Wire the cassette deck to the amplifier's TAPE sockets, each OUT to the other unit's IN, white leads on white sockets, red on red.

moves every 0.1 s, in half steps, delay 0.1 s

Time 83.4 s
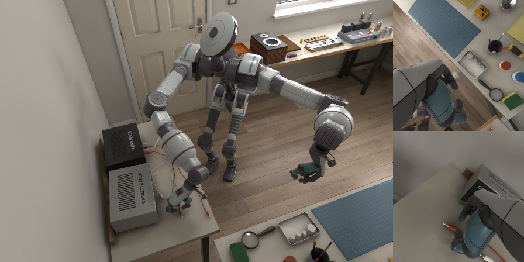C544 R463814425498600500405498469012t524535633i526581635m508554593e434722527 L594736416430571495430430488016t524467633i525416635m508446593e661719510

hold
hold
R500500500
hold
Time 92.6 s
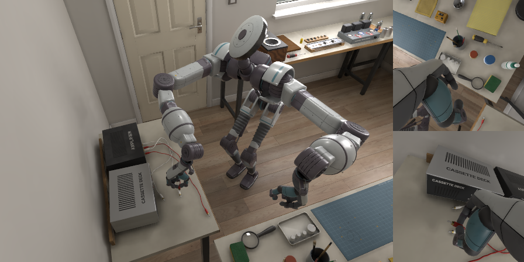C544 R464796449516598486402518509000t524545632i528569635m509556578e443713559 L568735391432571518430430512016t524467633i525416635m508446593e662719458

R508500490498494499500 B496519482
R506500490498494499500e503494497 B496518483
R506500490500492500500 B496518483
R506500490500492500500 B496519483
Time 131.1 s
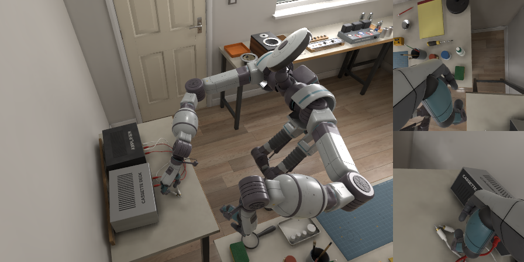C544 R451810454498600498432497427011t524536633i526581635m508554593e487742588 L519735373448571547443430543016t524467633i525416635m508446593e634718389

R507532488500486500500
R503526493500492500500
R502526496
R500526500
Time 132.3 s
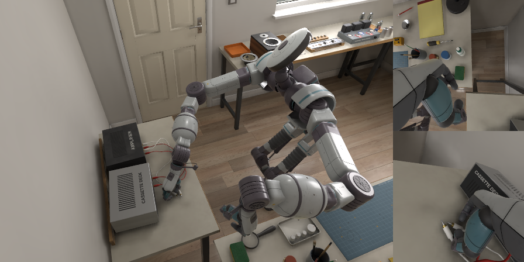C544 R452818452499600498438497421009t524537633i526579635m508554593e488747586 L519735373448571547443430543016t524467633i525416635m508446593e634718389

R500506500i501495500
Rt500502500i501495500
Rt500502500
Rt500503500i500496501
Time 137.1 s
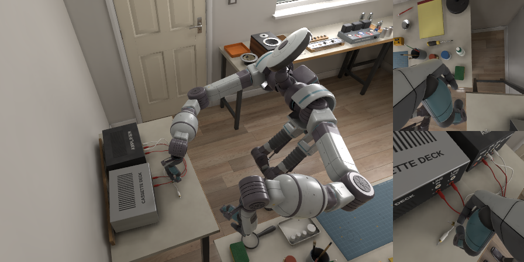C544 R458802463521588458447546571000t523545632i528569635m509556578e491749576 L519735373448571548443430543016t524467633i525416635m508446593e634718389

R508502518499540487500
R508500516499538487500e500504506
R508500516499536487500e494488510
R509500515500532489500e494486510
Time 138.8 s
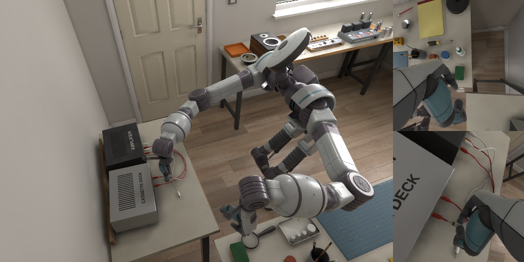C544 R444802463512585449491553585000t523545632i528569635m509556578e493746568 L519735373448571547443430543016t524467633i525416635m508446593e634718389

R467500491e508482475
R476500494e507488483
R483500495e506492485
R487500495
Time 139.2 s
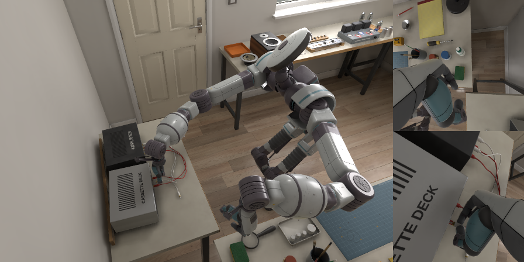C544 R436802461511585448492553585000t523545632i528569635m509556578e495743561 L519735373448571547443430543016t524467633i525416635m508446593e634718389

R488500497
R493500497499500502500
R496500498
hold
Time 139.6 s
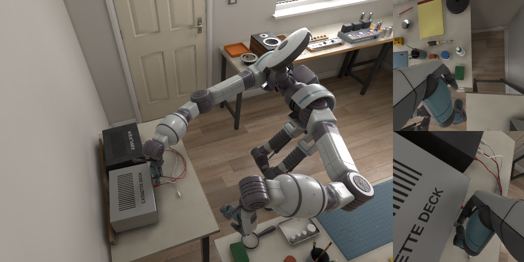C544 R434802461511585448492553584000t523546632i527569635m509556578e496741559 L519735373448571547443430543016t524467633i525416635m508446593e634718389

hold
hold
R494500498499502502500
R491500496e499486491
R487500495499504502500e501480487
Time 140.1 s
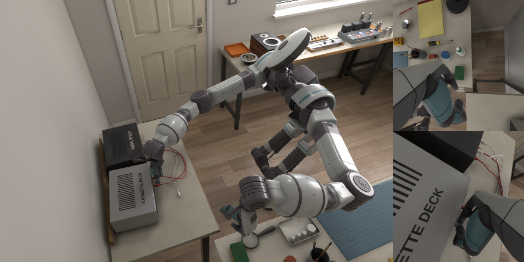C544 R434802461510585448492553584000t523546632i527569636m509556578e496742559 L519735373448571548443430543016t524467633i525416635m508446593e634718389

R484500496e502480484
R484500496500504500500e506484481
R483500495e508484480
R484502496500502500500e506484481
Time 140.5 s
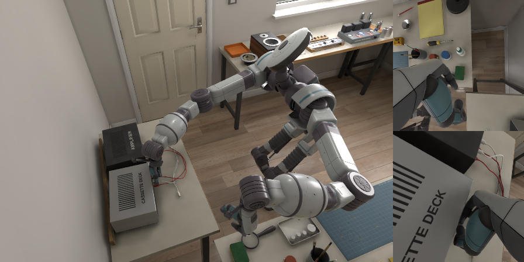C544 R432802460508585447493553584000t523546632i527569636m509556578e496738557 L520735373448571547443430543016t524467633i525416635m508446593e634718389

R484502496e505484483
hold
R486502496500500500500
hold
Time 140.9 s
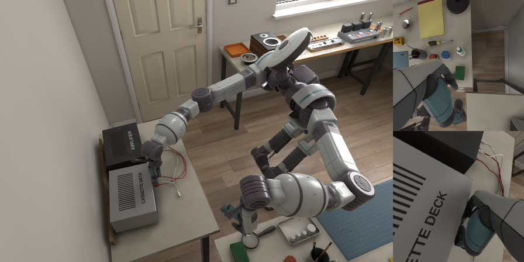C544 R431802460507585447495553584000t521546632i527569636m509556578e497736555 L520735373448571547443430543016t524467633i525416635m508446593e634718389

hold
R486502496
hold
R492502499
R497502501500496500500
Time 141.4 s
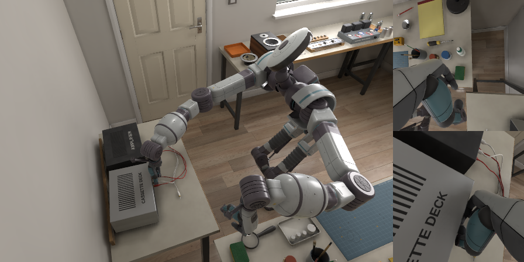C544 R431802460507585447495553584000t520546632i527569636m509556578e497736555 L520735373448571547443430543016t524467633i525416635m508446593e634718389

R502502501
R506502502501496498500
R504502502501496498500
hold
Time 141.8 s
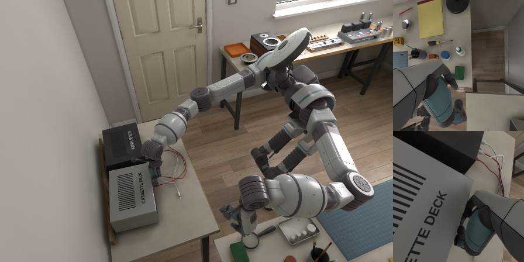C544 R431802460508585447493553584000t522546632i528569636m509556578e496736557 L519735373448571548443430543016t524467633i525416635m508446593e634718389

hold
Rt504516492i503483490
R500500500t501506497i501494497
Rt500499500i499500500
R498502499i499501500
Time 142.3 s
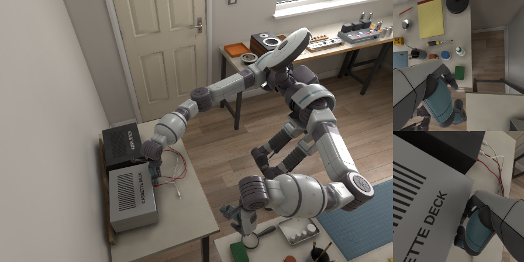C544 R431802460509585447493553584000t522545632i528569636m509556578e496736557 L519735373448571548443430543016t524467633i525416635m508446593e634718389

hold
R502500501t501500500i500501500
Rt500498500i500503500
R503498503t501493500i499509499m500499504
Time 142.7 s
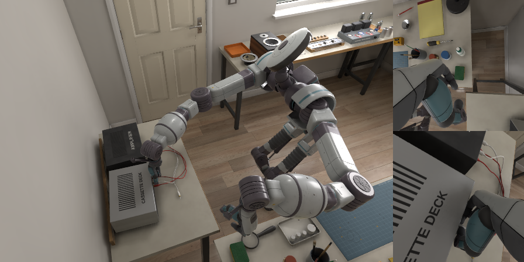C544 R431802460509585447493553584000t521543633i527571636m509556578e496736557 L519735373448571548443430543016t524467633i525416635m508446593e634718389

R505488509t502488500i499511499m500500507
R506476516t502492501i499507500m500500507
R507470520501498503500t502498500m500500508
R509470519501494503500t501502500m500500507
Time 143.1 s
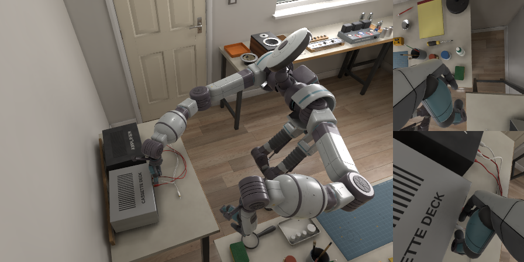C544 R432800461509585447493553584014t523533633i526581635m509555585e494736560 L519736373448571548443430543016t524467633i525416635m508446593e634718389

R512472512503484503500m500499505
R512474507504476506500m500500503
R514472504507468509500
R515468506506466511500m500500501e488470523
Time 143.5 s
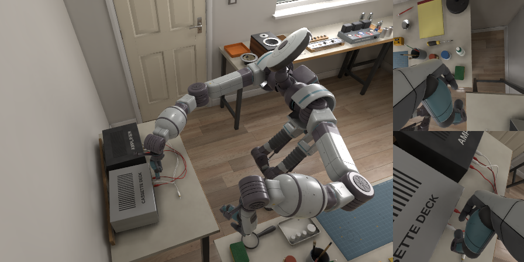C544 R435794465511586450483551584012t524535633i526581635m509554592e491734566 L519735373448571548443430543016t524467633i525416635m508446593e634718389

R515464506506464511500
R517466507506464511500
R518468503508462512500
R519474501507462514500
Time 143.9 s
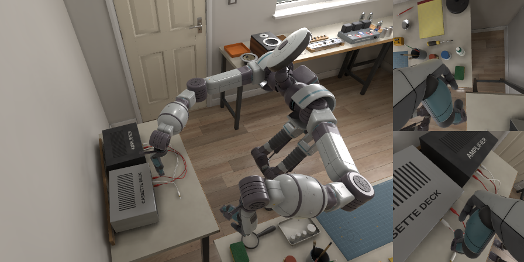C544 R438787466515589457458545579012t524535633i526581636m509554593e489728571 L519735373448571548443430543016t524467633i525416635m508446593e634718389

R522480498505464513500
R526488496506464511500
R528496490506464511500
R532504485508464512500e499486502
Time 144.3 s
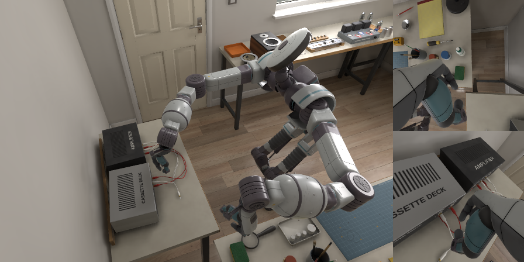C544 R442783466517593466436536567012t524535633i526581636m509554593e488725575 L519735373448571548443430543016t524467633i525416635m508446593e634718389

R535508484508464512500e499486502
R536510482506464511500e498490504
R533512483505464513500
R532512485505464513500
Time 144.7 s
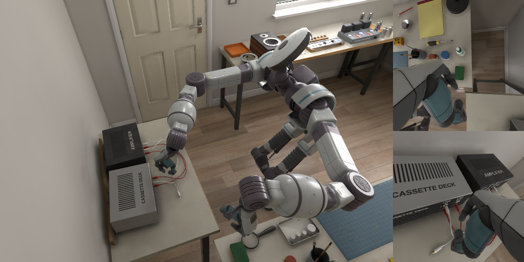C544 R449785463516596476418527550012t524535633i526581636m509554593e488722575 L519736373448571548443430543016t524467633i525416635m508446593e634718389

R528516486506462511500
R524522488506462511500
R519528491506464511500
R514532493505464513500e498500506
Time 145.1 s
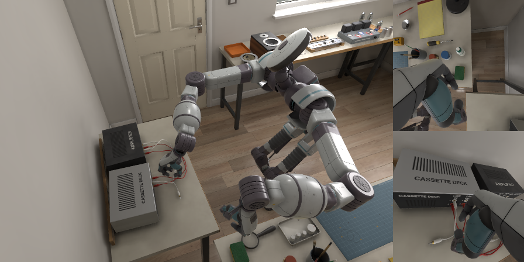C544 R455788461513598484405517528012t524535633i526581636m509554593e487722576 L519735373448571548443430543016t524467633i525416635m508446593e634719389

R509536495506464511500e497500512
R508536497506464511500
R508538497506464511500
R508536497505464513500
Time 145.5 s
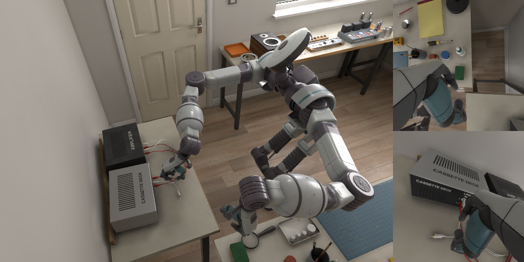C544 R457795460508599492400508503012t524535633i526581636m509554593e487723578 L519736373448571548443430543016t524467633i525416635m508446593e634719389

R508536497505466513500
R508536497506468511500e498504510
R506528496503474508500e498500510
R503518499502480505500
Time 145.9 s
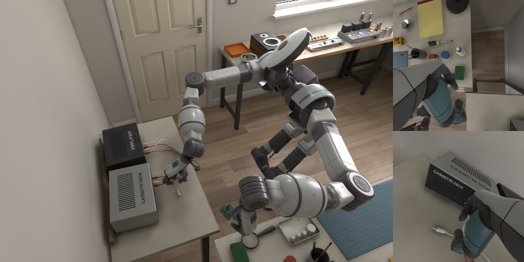C544 R458802459500600498402500479012t524535633i526581636m509554593e487725580 L519735373448571548443430543016t524467633i525416635m508446593e634718389

R502510501501490503500
hold
hold
R500500500500500500500
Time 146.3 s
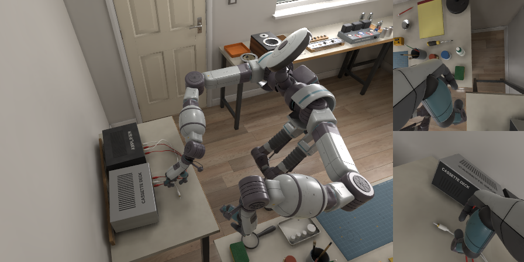C544 R458805459498600499404498471012t524535633i526581636m509554593e486725581 L519735373448571548443430543016t524467633i525416635m508446593e634718389

hold
R500510494
R504526480500502500500
R505540472500504500500
R505544472
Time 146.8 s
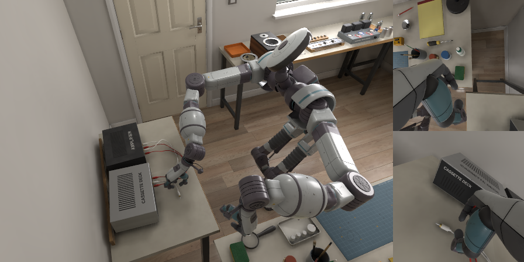C544 R459808457498600499404498471012t524535633i526581636m509554593e487727579 L519735373448571547443430543016t524467633i525416635m508446593e634718389

R503540482499504502500e509522478
R503532488e507514483
R502526494
R501526498
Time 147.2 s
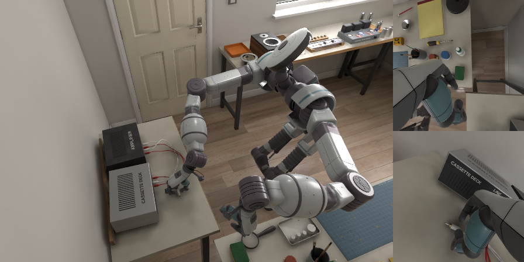C544 R459816453497600499404497473012t524535633i526581636m509554593e489732573 L519735373448571547443430543016t524467633i525416635m508446593e634718389

R500520500
R500510500
hold
hold
R500506500t500503500i500497500
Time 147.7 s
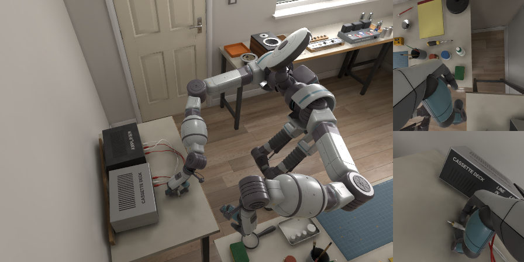C544 R459818453497600499404497474012t524535633i526581635m509554593e489734573 L519735373448571547443430543016t524467633i525416635m508446593e634718389

Rt500504500i500495500
hold
Ri500496501
Ri500496501
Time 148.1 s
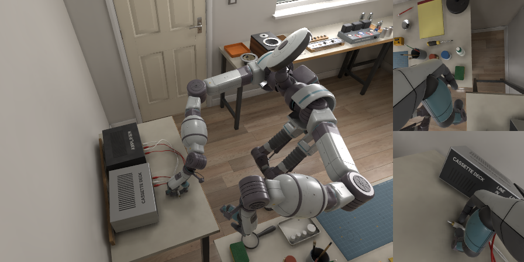C544 R459819453497600499404497473006t524539633i526576635m509554593e489734573 L519735373448571547443430543016t524467633i525416635m508446593e634718389

Rt500501501i500496501
Rt500503501i501496501
Rt500504501i501496501
R502498501t500504500i500496500
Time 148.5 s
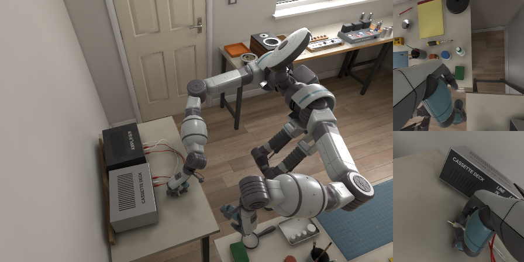C544 R459818453497600499404497473001t524541633i527571635m509554593e489734573 L519735373448571547443430543016t524467633i525416635m508446593e634718389

R502490501t500499500i499500500
R500482500t501507496i501493496m500500498
R498476499499502497500t502516491i503485491m500499496
R497474501498508495500t503522488i504481487
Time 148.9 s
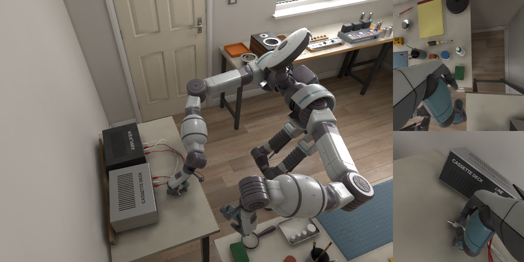C544 R459816453497600499404497473000t524543633i527569635m509554592e489733573 L519736373448571548443430543016t524467633i525416635m508446593e634718389

R498472504497516492500t503520489m500500496e499486497
R498468504495524487500t503520490i504480487m500500496e500486496
R496462505494530484500m500500496e500488500
R495458507492534484500m500500496e499492502
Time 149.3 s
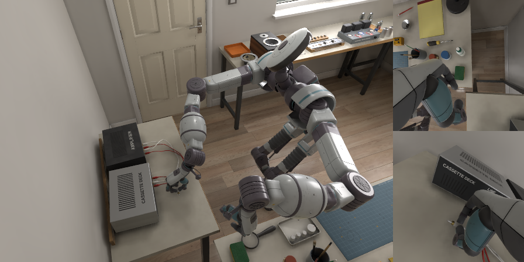C544 R459810453504600495401503486000t524545632i528569635m509554586e489731573 L519735373448571548443430543016t524467633i525416635m508446593e634718389

R497456507492534484500m500500496e499492497
R497454507492534482500e499492502
R497454507492534482500m500500497e499492502
R497456507492536482500e500492500
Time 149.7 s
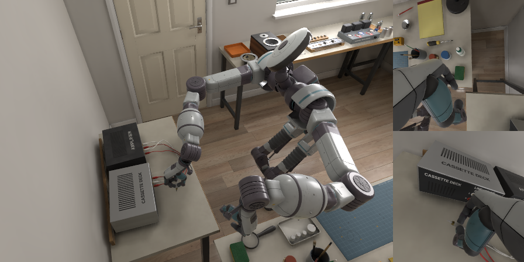C544 R459801455514598487402515509000t524545632i527569635m509554582e488729574 L519735373448571548443430543016t524467633i525416635m508446593e634718389

R497458507492536482500m500501498e500492500
R496458509492534482500e498492504
R496462514492534482500m500502498e497496512
R497472523492534482500e495502517
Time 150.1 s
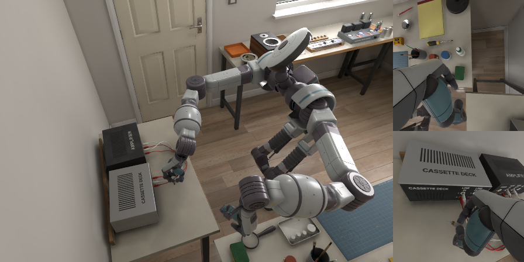C544 R459792456521595476409528531000t524545632i527569635m509555580e488728574 L519736373448571548443430543016t524467633i525416635m508446593e634718389

R497480529492534482500e494506526
R495492537492534482500e492514536
R495496543491536481500e490518544
R495502548491536479500e491520548
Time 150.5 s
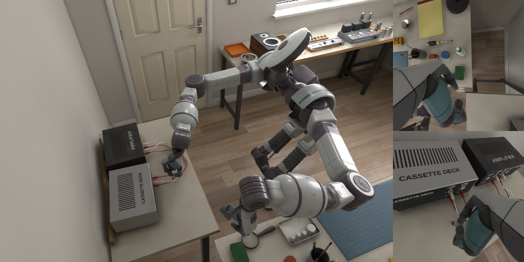C544 R458789462526590464424541550000t524545632i527569635m509556578e487729579 L519735373448571548443430543016t524467633i525416635m508446593e634718389

R494502550492534482500
R497506549492534482500
R497508544492534482500
R496514540491534481500
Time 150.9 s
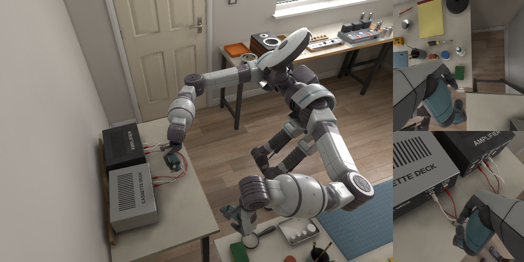C544 R458789471526584452444554563000t524545632i527569635m509556578e485733590 L519735373448571548443430543016t524467633i525416635m508446593e634718389

R499524534491534481500
R498534530493534480500e501536533
R500540522493534480500e503534529
R499540517492532482500
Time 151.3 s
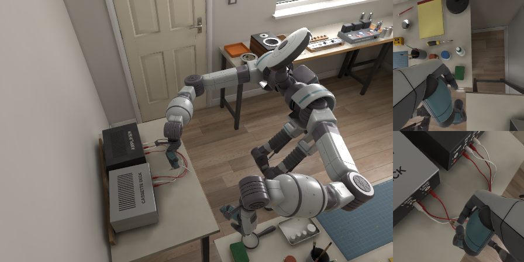C544 R457794477524577441468564570000t524545632i527569635m509556578e485740598 L519735373448571548443430543016t524467633i525416635m508446593e634718389

R501540518492530484500i505479486
R500532515493526486500
R500524511496518490500
R500510504498510495500
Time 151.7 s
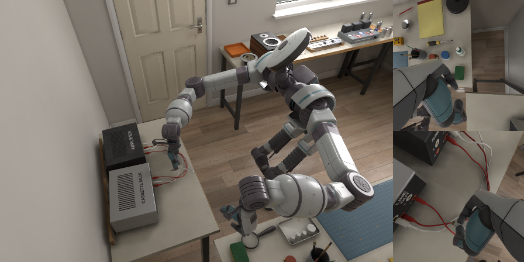C544 R457801480519571432490570571000t524545632i527569635m509556578e486748604 L519735373448571548443430543016t524467633i525416635m508446593e634718389

hold
hold
R499500502
hold
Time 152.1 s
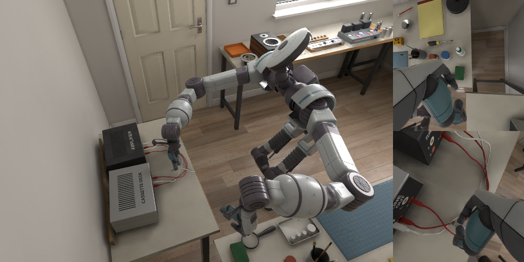C544 R457802480518571432493570571000t524545632i527569635m509556578e486749605 L519735373448571548443430543016t524467633i525416635m508446593e634718389

hold
R477500493499500502500
R452500486
R429500479498500504500e499484461
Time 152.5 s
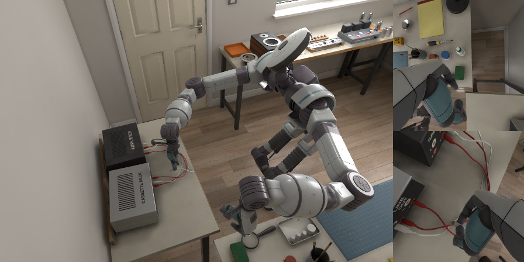C544 R454802480518571431492571570000t524545632i527569635m509556578e486749604 L519735373448571547443430543016t524467633i525416635m508446593e634718389

R419500477500502504500e500480452
R420498478500502506500e502482453
R434498481e503488456
R453498487498502504500e502490468
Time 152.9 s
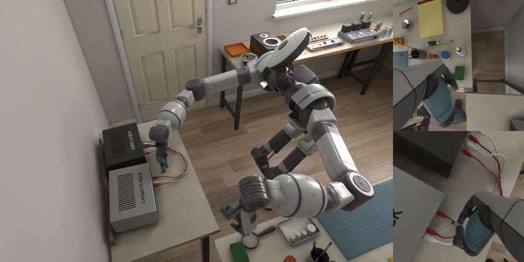C544 R439802476516571431491571570000t524545632i527569635m509556578e486746595 L519735373448571547443430543016t524467633i525416635m508446593e634718389

R469500491
R479500493
R483500495
R484500496
